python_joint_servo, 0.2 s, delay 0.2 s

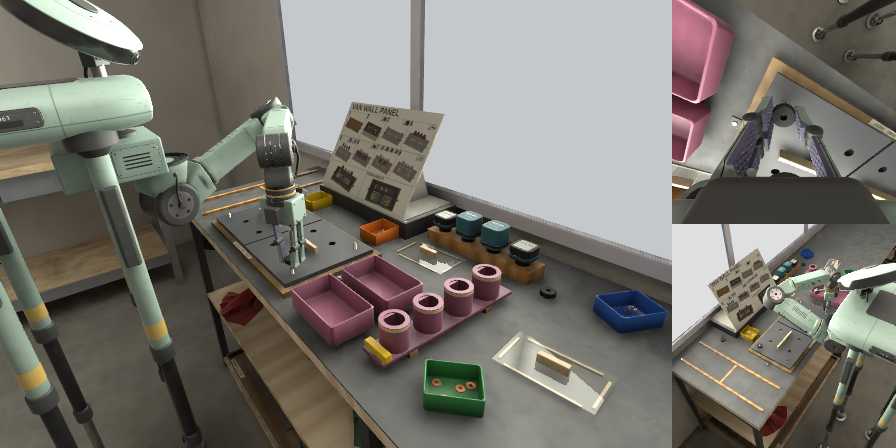R joints -15 112 74 132 63 87 -148, 406 -275 73, 0 0 -100, -48 87 0, 28. Torso joints 581. Base. Camera 77 -1020 514, 48 77 -42, 83 -55 -7
arm.servo_j([-0.266, 1.954, 1.285, 2.305, 1.103, 1.519, -2.588])
arm.gripper.move(0.028)
torso.move(0.581)
base.move(0.000, 0.000, 0.000)

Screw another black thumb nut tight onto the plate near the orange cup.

arm.servo_j([-0.265, 1.952, 1.292, 2.308, 1.110, 1.512, -2.587])
arm.gripper.move(0.022)
